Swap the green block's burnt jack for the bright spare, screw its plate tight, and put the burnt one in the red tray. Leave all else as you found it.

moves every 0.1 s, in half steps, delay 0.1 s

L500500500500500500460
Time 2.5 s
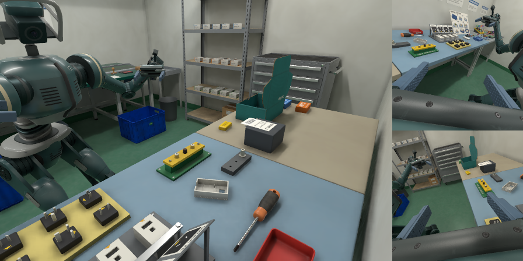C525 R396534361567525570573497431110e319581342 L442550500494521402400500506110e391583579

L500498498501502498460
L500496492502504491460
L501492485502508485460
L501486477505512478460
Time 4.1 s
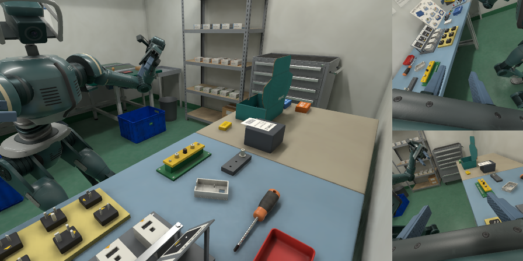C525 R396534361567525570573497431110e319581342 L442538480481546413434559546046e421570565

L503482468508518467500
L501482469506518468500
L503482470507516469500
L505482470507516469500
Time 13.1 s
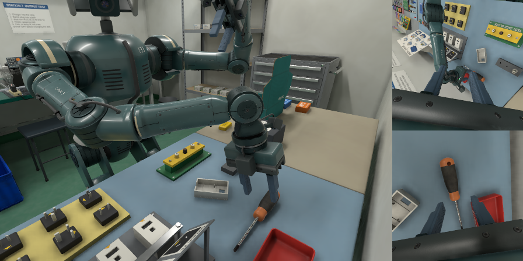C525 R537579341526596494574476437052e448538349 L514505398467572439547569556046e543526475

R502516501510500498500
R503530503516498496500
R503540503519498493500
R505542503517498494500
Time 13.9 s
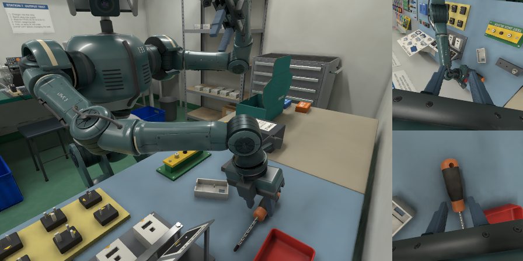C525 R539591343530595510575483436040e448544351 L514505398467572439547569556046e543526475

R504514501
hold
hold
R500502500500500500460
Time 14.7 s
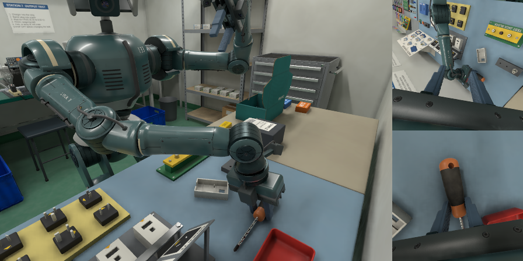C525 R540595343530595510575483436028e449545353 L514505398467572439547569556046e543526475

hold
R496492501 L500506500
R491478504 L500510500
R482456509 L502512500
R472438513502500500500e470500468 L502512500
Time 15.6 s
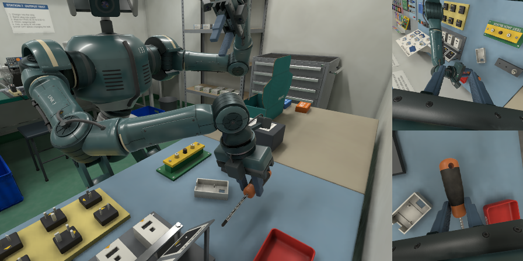C525 R532578348534593512574482436028e440545344 L514508398467572439547569556046e543528476

R458414564525492477500
R458412564527492475500
R460412565527494475500e462524487
R459412566527494475500
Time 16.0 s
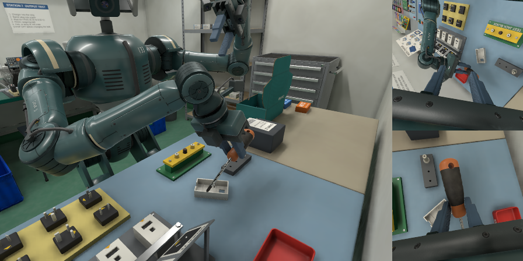C525 R523560360548583529574480436028e429548337 L514508398467572439547569556046e543528476

R459412566527492477500
R460414561527492477500
R461416561525492477500
R462418557523494478500
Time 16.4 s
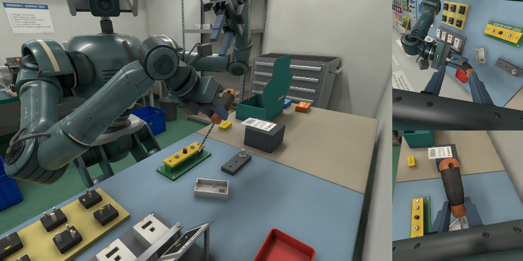C525 R514541374559566546574479436028e423552336 L514508398467572439547569556046e543528476

R472436544518496483500
R480460528514496488500
R491480515
hold
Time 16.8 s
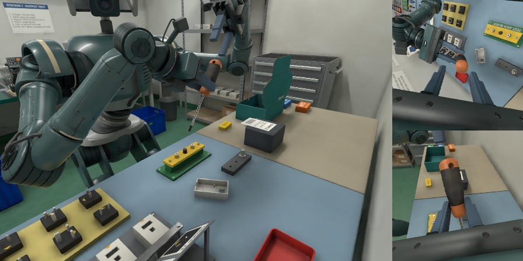C525 R507528384565551556573478436028e421554336 L514508398467572439547569556046e543528476

hold
R502502500500500498500
hold
hold
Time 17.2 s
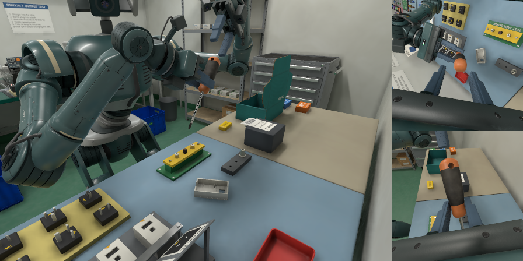C525 R507527384565550557573477436028e421554336 L514508398467572439547569556046e543528476

L500504498
L497508497
L494518493498498500500
L493524489
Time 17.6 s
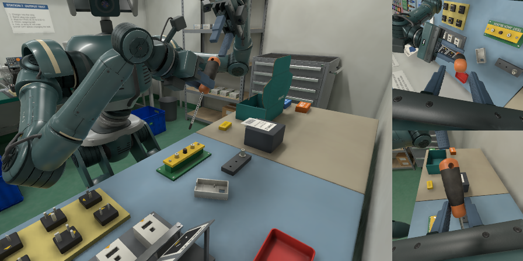C525 R507527384566550557573477436028e421554336 L514509398467572439547569556046e543529476

L492530483
L488532476500500498500
L485536473
L485534471
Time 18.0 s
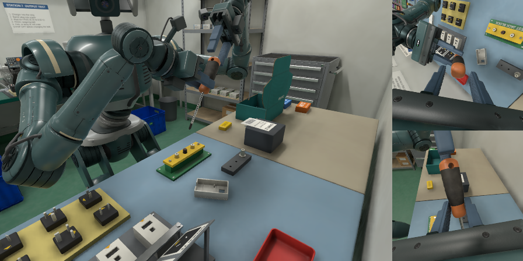C525 R507527384566550557573477436028e421554336 L512515395467572438546569556046e543533475

L485534471
L487530472
L491522480
L493512489
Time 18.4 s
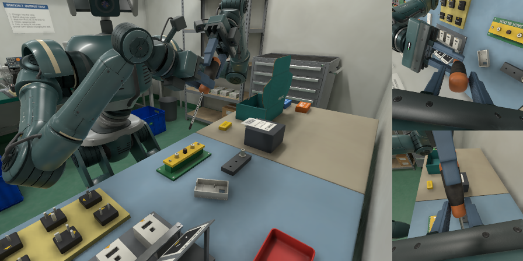C525 R507527384566550557573477436028e421554336 L508522388468572438547569555046e542537472

L497506495
hold
L500500500
L500500502500500500460
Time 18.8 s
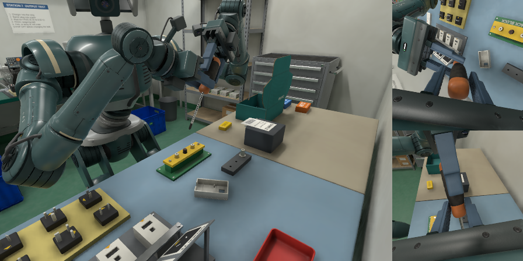C525 R507527384566550557573477436028e421554336 L508524387468572438547569555046e541538471

L500500502500500500460
L500500500500500500460
L500500500500500500463
hold
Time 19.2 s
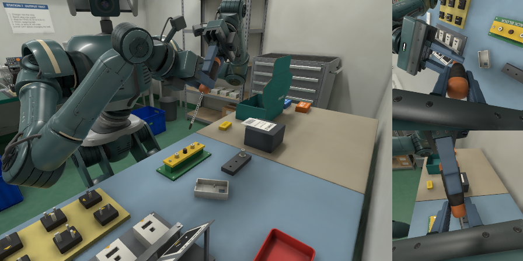C525 R507527384566550557573477436028e421554336 L508524387468572438547569555029e541538472

hold
hold
hold
R500500500500500500528
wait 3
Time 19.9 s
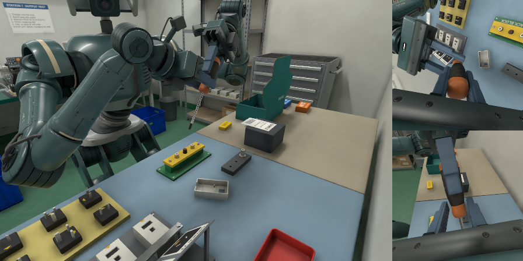C525 R507527384566550557573477436040e421554336 L508524387468572438547569555029e541538472

hold
hold
R495498497
R490492492
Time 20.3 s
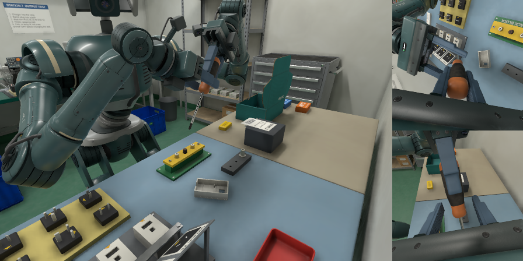C525 R507527384566550557573477436056e421554336 L508524387468572438547569555029e541538472

R482486484
R473478476
R468482471501502504500
R466492471504506507500e477498491
